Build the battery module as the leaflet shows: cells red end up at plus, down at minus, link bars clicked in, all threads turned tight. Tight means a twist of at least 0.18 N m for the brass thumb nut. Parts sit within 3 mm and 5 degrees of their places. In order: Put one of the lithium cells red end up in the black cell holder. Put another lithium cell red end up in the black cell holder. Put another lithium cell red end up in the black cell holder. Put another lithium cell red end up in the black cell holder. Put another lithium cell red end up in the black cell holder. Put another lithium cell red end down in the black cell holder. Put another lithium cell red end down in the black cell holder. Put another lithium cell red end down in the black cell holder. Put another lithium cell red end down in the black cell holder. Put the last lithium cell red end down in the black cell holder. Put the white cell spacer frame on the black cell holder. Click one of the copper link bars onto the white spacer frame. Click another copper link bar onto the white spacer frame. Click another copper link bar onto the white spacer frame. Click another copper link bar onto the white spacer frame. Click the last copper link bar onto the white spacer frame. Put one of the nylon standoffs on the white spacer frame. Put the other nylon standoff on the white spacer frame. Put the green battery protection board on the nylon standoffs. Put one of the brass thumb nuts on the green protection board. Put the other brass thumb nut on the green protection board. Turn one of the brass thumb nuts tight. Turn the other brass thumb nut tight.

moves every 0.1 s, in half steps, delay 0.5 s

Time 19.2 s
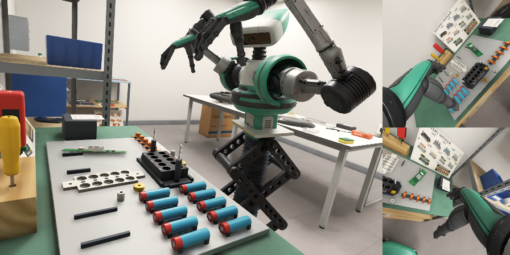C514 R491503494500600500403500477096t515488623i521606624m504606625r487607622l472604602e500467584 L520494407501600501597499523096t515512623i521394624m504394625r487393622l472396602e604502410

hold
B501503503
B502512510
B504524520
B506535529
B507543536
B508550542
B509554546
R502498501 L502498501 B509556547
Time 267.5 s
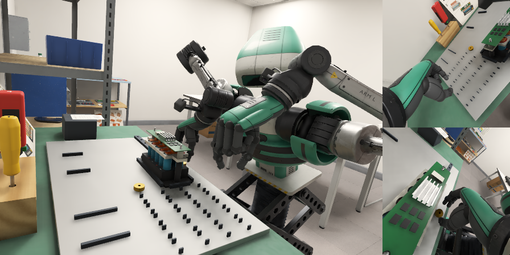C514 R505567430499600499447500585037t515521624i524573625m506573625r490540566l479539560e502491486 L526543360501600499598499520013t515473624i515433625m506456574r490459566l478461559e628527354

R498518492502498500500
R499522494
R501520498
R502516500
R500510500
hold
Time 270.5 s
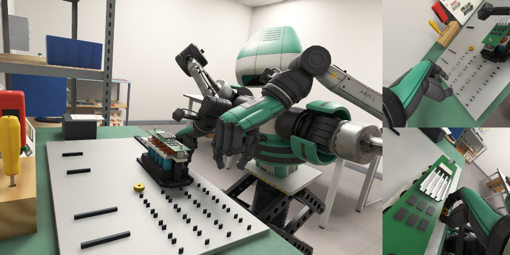C514 R505570429500600500447500585017t515529624i524561626m506563625r490540561l479540555e502493484 L526543360501600499598499520013t515473624i515433625m506456574r490459566l478461559e628527354

R486462503500442500500
R486476503500440500500
R488486503500438500500r500501499e487494547
R488490503500438500500e486496551
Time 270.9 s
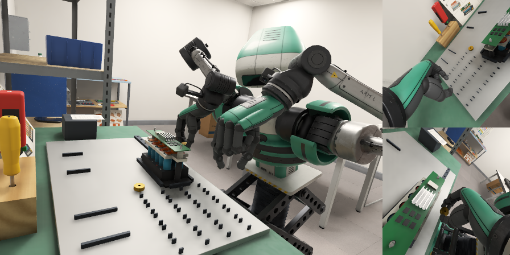C514 R505553429500600500440500580017t514530624i524561626m505562625r491540558l479541553e505487489 L527543360501600499598499520013t515473624i515433625m506456574r490459566l478461559e628527354

R488490503500440502500
R486492503500440502500r500502499
R486494503500438500500
R488496503498438499500
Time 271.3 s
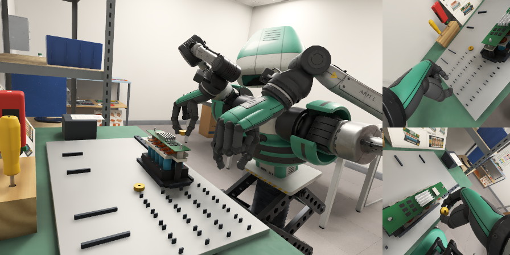C514 R502547430500600500411500545017t514530624i524561626m505562625r490541557l478541551e502484499 L526543360501600499598499520013t515473624i515433625m506456574r490459566l478461559e628527354

R488496503498440500500e461540557
R488496503500440500500
R486496503500440500500
R486496503500438500500
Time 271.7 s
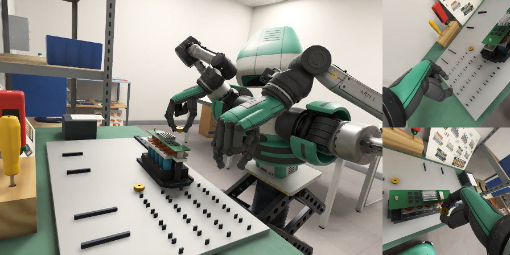C514 R499545430500600500400500500017t514530624i524561626m505562625r490543556l478541551e497486511 L527543360501600499598499520013t515473624i515433625m506456574r490459566l478461559e628527354

R488496503500438500500
R488496503498440500500
R488498503498440500500e489538546
R488496503500438500500e493532539
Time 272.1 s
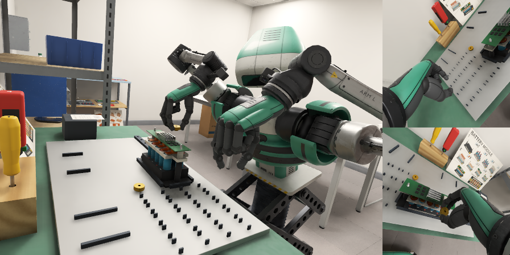C514 R496545431501600499410500456017t514530624i524561626m505562625r490543556l478541551e490495523 L526543360501600499598499520013t515473624i515433625m506456574r490459566l478461559e628527354

R486496503500438500500
R486496501500438500500
R486496501500438500500
R488496503500438500500
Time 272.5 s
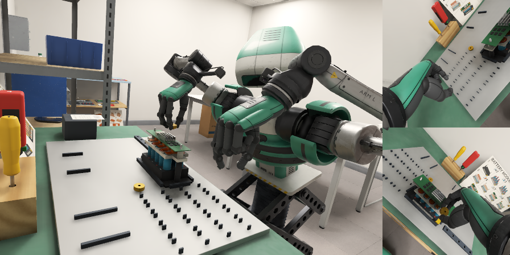C514 R494544431501600499440499420017t514530624i524561626m505562625r490543556l478541551e486504534 L526543360501600499598499520013t515473624i515433625m506456574r490459566l478461559e628527354

R488496503498438499500t501514497i499491497
R488496503498440499500e490520486
R488498503500440500500
R488496503500438502500
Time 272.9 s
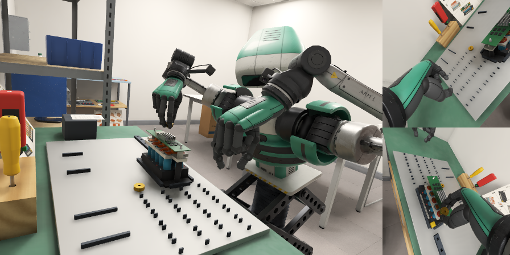C514 R491543432501600499482500402017t514530624i524561626m505562625r490543556l478541551e484512538 L526543360501600499598499520013t515473624i515433625m506456574r490459566l478461559e628527354

R488498503500438500500
R488498501500438500500
R488498501500438500500
R488496503500438500500e495502446
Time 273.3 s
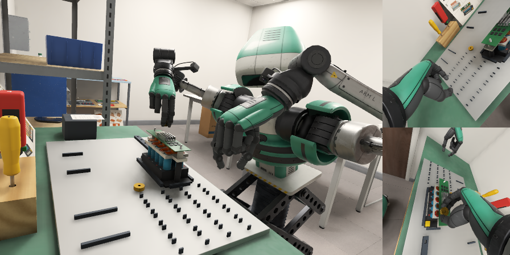C514 R488542432502600499527499404017t514529625i524560626m505562625r490543556l478541551e481517536 L526543360501600499598499520013t515473624i515433625m506456574r490459566l478461559e628527354

R488496503500438500500e499498445
R488496503498438500500e499500440
R490498502498438500500e503494439
R490502502500440500500e508490440
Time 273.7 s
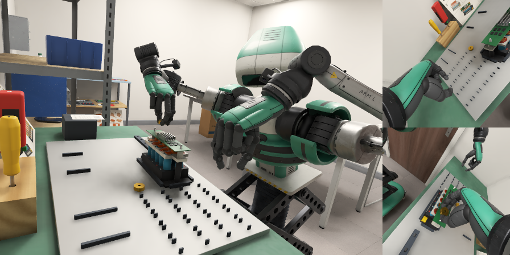C514 R485542433503600500568498427017t514529625i524560625m505562625r490543556l478541551e479521525 L526543360501600499598499520013t515473624i515433625m506456574r490459566l478461559e628527354

R490506502500450500500
R492514502500460500500
R496516501500478502500
R498510500
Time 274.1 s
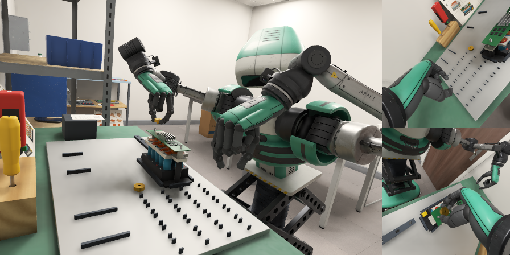C514 R483541433503600500594497466017t514529625i524560625m505562625r490543556l478541551e479520513 L526543360501600499598499520013t515473624i515433625m506456574r490459566l478461559e628527354

R500506502
hold
hold
hold
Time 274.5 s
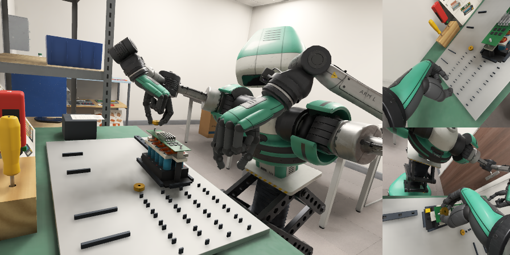C514 R481543433503600500600497495017t514529625i524560625m505562625r490543556l478541551e480521505 L526543360501600499598499520013t515473624i515433625m506456574r490459566l478461559e628527354

R500500500502500501500
R500502500505500503500
R502502500505500503500
R502502501
R500504502
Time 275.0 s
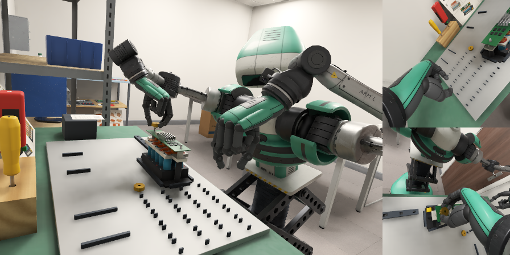C514 R481544434502600501600498495017t514529625i524560625m505562625r490543556l478541551e480521505 L526543360501600499598499520013t515473624i515433625m506456574r490459566l478461559e628527354

R500506500
R500506500
R500500500
hold
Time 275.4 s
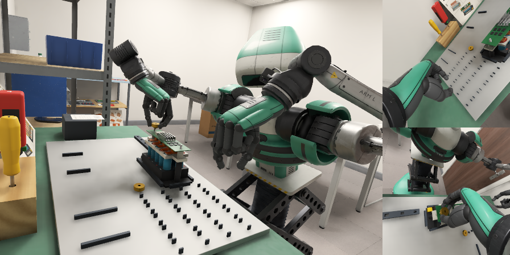C514 R481545434501600503600499495017t514529625i524560625m505562625r490543556l478541551e480521504 L526543360501600499598499520013t515473624i515433625m506456574r490459566l478461559e628527354

hold
hold
hold
hold
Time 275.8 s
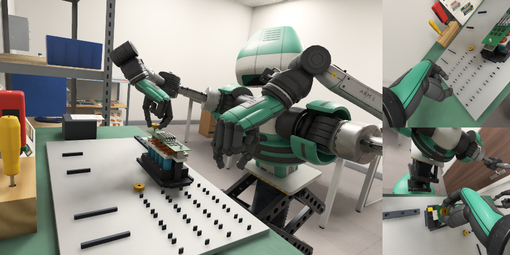C514 R481546434501600503600500495017t514529625i524560625m505562625r490543556l478541551e480521504 L526543360501600499598499520013t515473624i515433625m506456574r490459566l478461559e628527354

R502498500
R502496500500500502500
R504492499499500504500
R504492499
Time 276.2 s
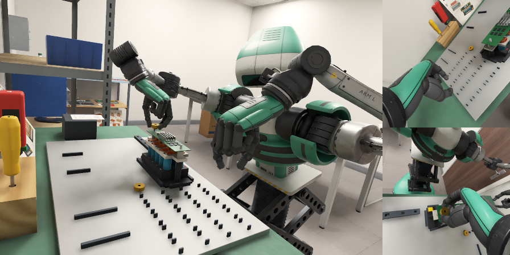C514 R481546434501600503600499495017t514529625i524560625m505562625r490543556l478541551e480521504 L526543360501600499598499520013t515473624i515433625m506456574r490459566l478461559e628527354

Rt503515496i498492497m501494498
R500500502
R500502502
R500504500
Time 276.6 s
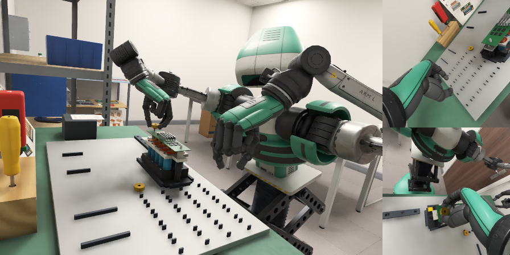C514 R481545434499600503600501495017t514529625i524560625m505562625r490543556l478541551e480521504 L526543360501600499598499520013t515473624i515433625m506456574r490459566l478461559e628527354

R500506500
R500506500
R500506500
R500498500
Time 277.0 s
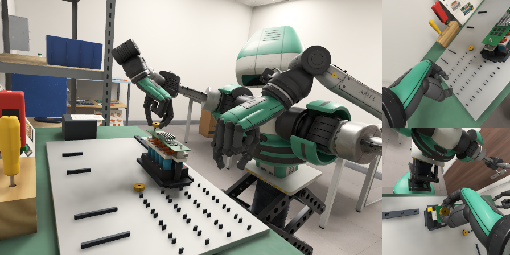C514 R481545434499600503600501495017t515529625i524560625m506562625r490543556l478541551e480521505 L526543360501600499598499520013t515473624i515433625m506456574r490459566l478461559e628527354

hold
hold
hold
hold
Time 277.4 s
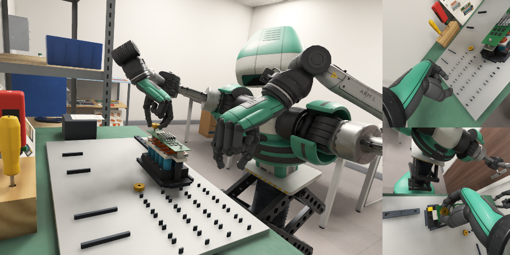C514 R481546434499600503600501495017t515529625i524560625m507562625r490543556l478541551e480521505 L526543360501600499598499520013t515473624i515433625m506456574r490459566l478461559e628527354

hold
R502498500
R502496500499500502500
hold
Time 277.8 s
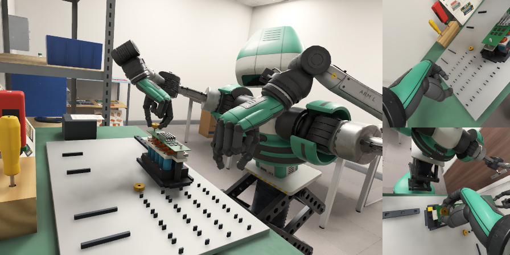C514 R481545434499600503600501495017t515529625i524560625m507562625r490543556l478541551e480521505 L526543360501600499598499520013t515473624i515433625m506456574r490459566l478461559e628527354

R500496502
R500498502
R500502500
R502506500
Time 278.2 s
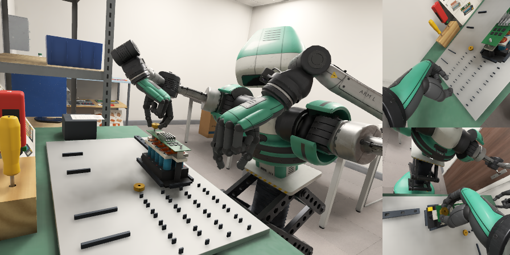C514 R481545433498600503600502495017t515529625i524560625m507562625r490543556l478541551e480521505 L526543360501600499598499520013t515473624i515433625m506456574r490459566l478461559e628527354

R502506500
R500506500
R500498500
hold
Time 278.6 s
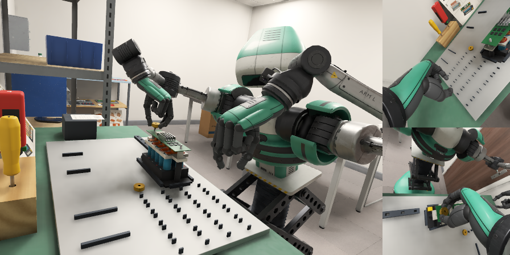C514 R481545434498600502600502495017t515529625i524560625m507562625r490543556l478541551e480521505 L526543360501600499598499520013t515473624i515433625m506456574r490459566l478461559e628527354

hold
hold
hold
hold
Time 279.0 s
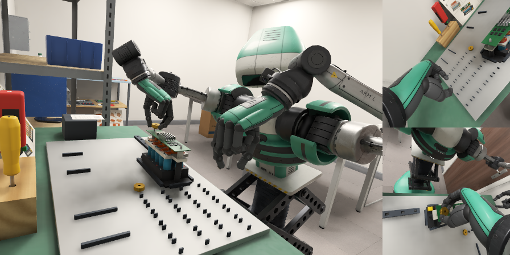C514 R481545434498600502600502495017t515529625i524560625m507562625r490543556l478541551e480521505 L526543360501600499598499520013t515473624i515433625m506456574r490459566l478461559e628527354

hold
R500496502496500499500
hold
hold
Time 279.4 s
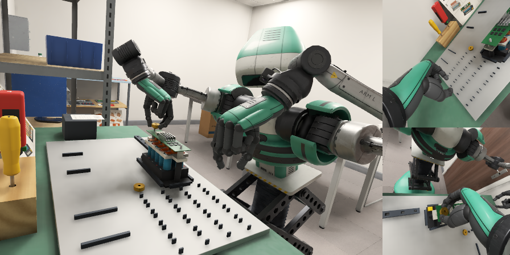C514 R481545434498600502600502495017t515529625i524560625m507562625r490543556l478541551e480521505 L526543360501600499598499520013t515473624i515433625m506456574r490459566l478461559e628527354

hold
R502502500t501515496i498493498
R500504500
R500504500
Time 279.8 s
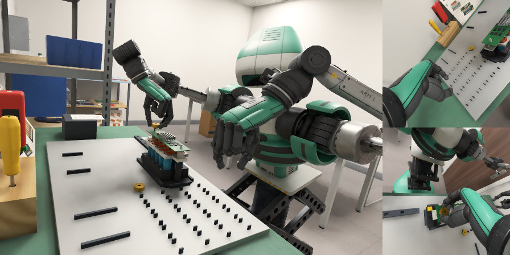C514 R481545434498600500600502494017t515529625i524560625m507562625r490543556l478541551e479521506 L526543360501600499598499520013t515473624i515433625m506456574r490459566l478461559e628527354

R500506500
R500508500
R500498500
hold
hold
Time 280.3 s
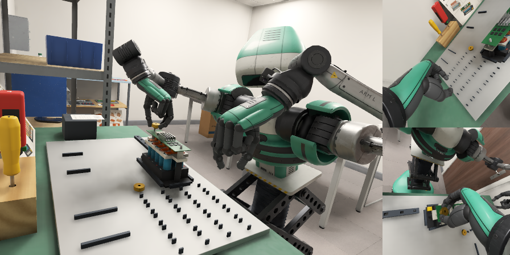C514 R481545434498600500600502495017t515529625i524561625m507562625r490543556l478541551e479522506 L526543360501600499598499520013t515473624i515433625m506456574r490459566l478461559e628527354

hold
hold
hold
R502500500
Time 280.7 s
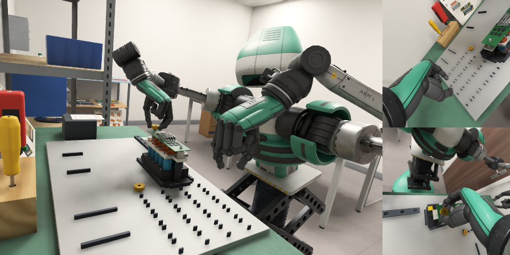C514 R481546434498600500600502495017t515529625i524561625m507562625r490543556l478541551e479522506 L526543360501600499598499520013t515473624i515433625m506456574r490459566l478461559e628527354

hold
R500502502
hold
R500502500
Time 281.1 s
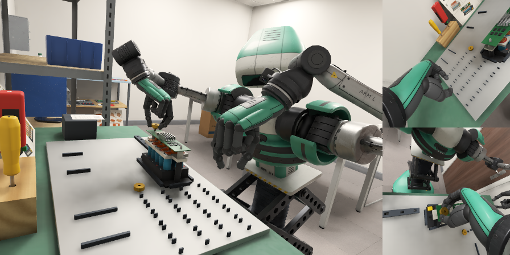C514 R481545434498600500600502495017t515529625i524561625m507562625r490543556l478541551e479522506 L526543360501600499598499520013t515473624i515433625m506456574r490459566l478461559e628527354

R500502500
R502502500
R502502500
R500502500
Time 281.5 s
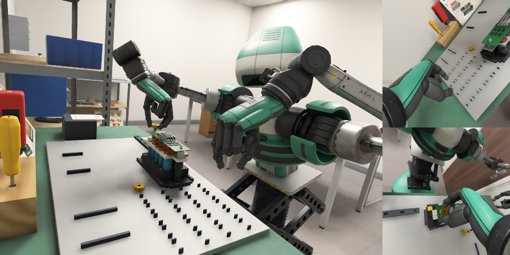C514 R481546434498600500600502495017t515529625i524561625m507562625r490543556l478541551e479522506 L526543360501600499598499520013t515473624i515433625m506456574r490459566l478461559e628527354

R500502500t500515496m499494497
R502502500
hold
hold
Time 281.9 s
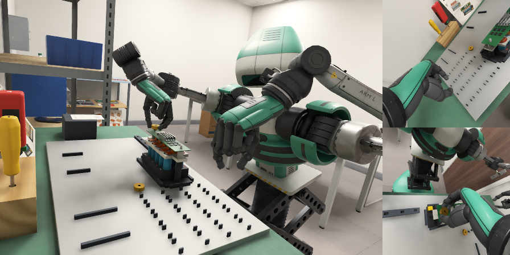C514 R481546434498600500600502494017t515529625i524561625m507562625r490543556l478541551e479522506 L526543360501600499598499520013t515473624i515433625m506456574r490459566l478461559e628527354

hold
Lt500504501i500494501m500500504
Lt500516502i501482502m499499520
Lt500529501i504471501m498478542
Lt500533498i504469498m499448545
Lt500525497i506479497m499445530
Li505489497m502457509
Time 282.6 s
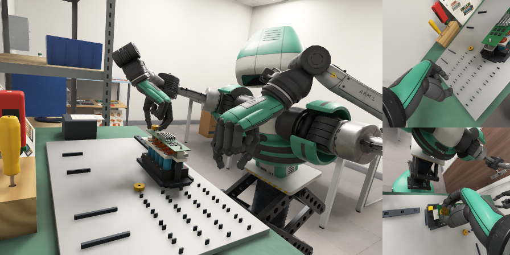C514 R481547434498600500600502494017t515529625i524560625m506561624r490543556l478541551e479523506 L526543360501600499598499520013t515473624i515433625m506456574r490459566l478461559e628527354

Lm502480500
hold
hold
Rt499516495i499493498 L482502509500490500500t500498501i501501500m500504500
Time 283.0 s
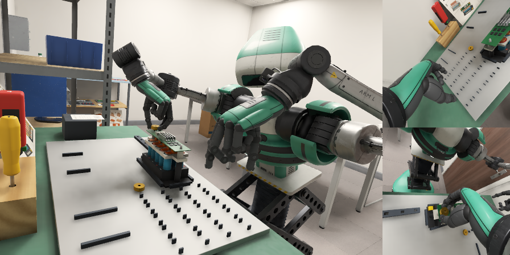C514 R481547434498600500600502494017t515529625i524560625m506561624r490543556l478541551e479523506 L526543360501600499598499520076t515503625i519401626m504424622r490459566l478461559e628527354

L464504519500480500500t500492501i501507500m500510500
L449506527500474500500t500489501i501509499m500513500
L440508532500468500500t500486501i500507499m500513500
L431510536500462500500i500508499m500512500
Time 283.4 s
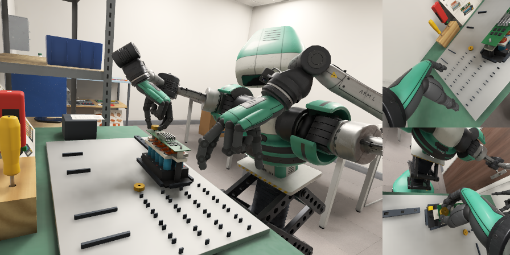C514 R481547434498600500600502494017t515529625i524560625m506561624r490543556l478541551e479523506 L526543360501600499598499520096t515512623i523398625m506394625r490459566l478461559e628527354

L425510539500460500500i500511500m500512500
L422510542500458502500t500497498i500512500m500512500e400466513
L422510542500458502500t500493499i500512500m500512500e394466522
L422510542500458500500t500490500i500507500m500505500e394470531
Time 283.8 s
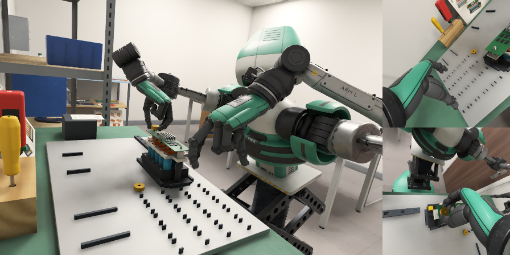C514 R481547434498600500600502494017t514529625i524560625m506561624r490543556l478541551e479523506 L518544365501600500594499535084t514505624i524407626m506405625r490459566l478461559e616523353

L422512542500458500500t500489500i500505500m500505500e391474542
L427518539500460502500t500494500i500501500m500500501e400484546
L435528535500464502500t501488498i499508499m500508498r500500499l500500499e414494544
L454544524500476502500t500499500i500502500m500502500r500500501l501500500
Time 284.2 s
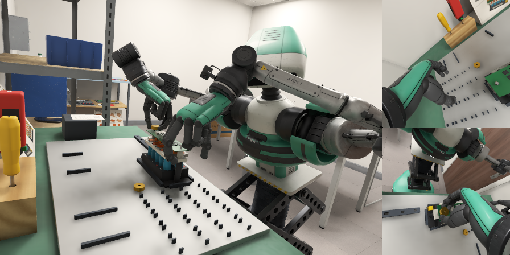C514 R481547434498600501600502494017t514529625i524560625m506561624r490543556l478541551e479523506 L502546373501600500578499562060t515495624i524419625m506420625r490459566l478461559e594516355

L476554512500486500500t500499500
L493554504t501481496i499509498m500508498r500500499l500500499
L498550500t500499500i500499500m500499500r500501500l500500501
L500540500t500501501
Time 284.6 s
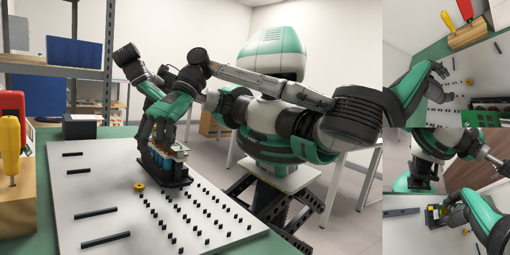C514 R481547434498600500600502494017t514529625i524560625m506561624r490543556l478541551e479523506 L485550382501600500556499583044t515484624i524425625m506425626r490459566l478461559e573513365

L502532500i501494501r500500501l500500501
L502522500t500504501
L502512500
L502504500
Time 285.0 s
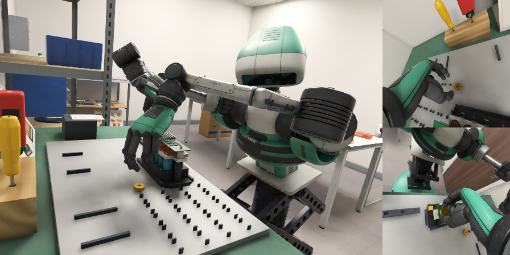C514 R481547434498600501600502494017t514529625i524560625m506561624r490543556l478541551e479523506 L480561385502600500548499588025t515472623i523432624m506432624r490460566l479461559e568517367

Rm501495499
hold
hold
L500506500
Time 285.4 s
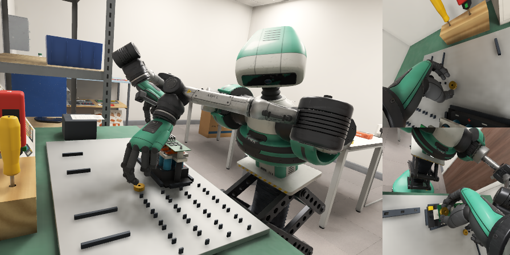C514 R481547434498600500600502494017t514529625i524560625m506561624r490543556l478541551e479523506 L480567385501600500548499588036t515479625i524427625m506428625r490460566l479461560e568520366

L498514500499500502500e500500500
L499520502e500500500
L500518500
L500516500
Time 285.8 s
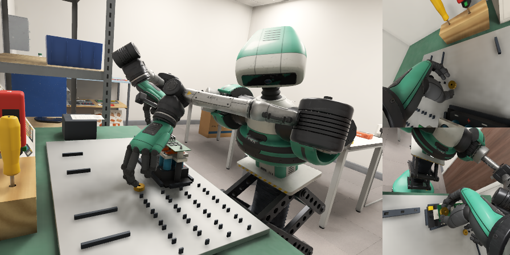C514 R481547434498600500600502494017t514529625i524560625m506562625r490543556l478541551e479523506 L480568385501600500548499588037t515479625i524427625m506427625r490460566l479461560e568520366

L502510500
hold
hold
L500500500
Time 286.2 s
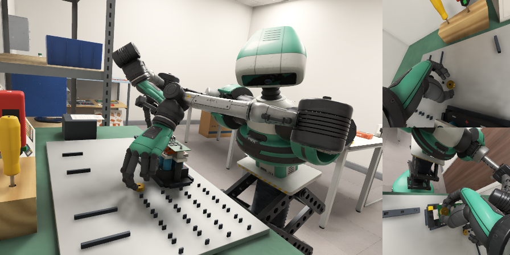C514 R481547434498600500600502494017t514529625i524560625m507562625r490543556l478541551e479523506 L480571385500600500548500588037t515479625i524427625m506427625r490460566l479461560e568520366

hold
Rt501515496m499495498 Lt500496500i500502500m500502500
Lt500494500i500504500m500504500
Lt500494500
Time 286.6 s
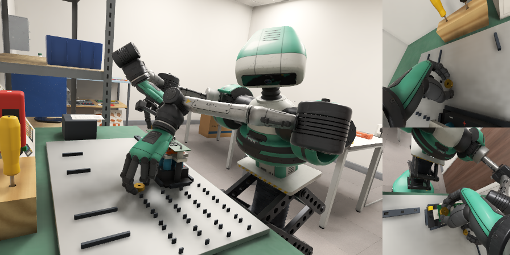C514 R481547434498600500600502494017t514529625i524560625m507562625r490543556l478541551e479523506 L480573385500600500548500588037t515479625i524427625m506427625r490460566l479461560e568521365

Lt500495499i500504500m500504500
Lt500495500i500504500m500504500
Lt500496500i500504500m500504500
Lt500497500i500504500m500504500
Lt500501500i500504500m500499500
Li500504500m500499500
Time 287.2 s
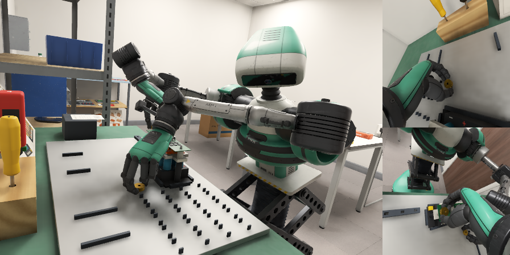C514 R481547434498600500600502494017t514529625i524560625m506562625r490543556l478541551e479523506 L480573385500600500548500588027t515473624i524431625m506432625r490460566l479461560e568521366

Li500502500
Lt500493498m500503499r500500499
Lt501489497i499501499m500505499r500500497l501500497
Lt501492498m500504499
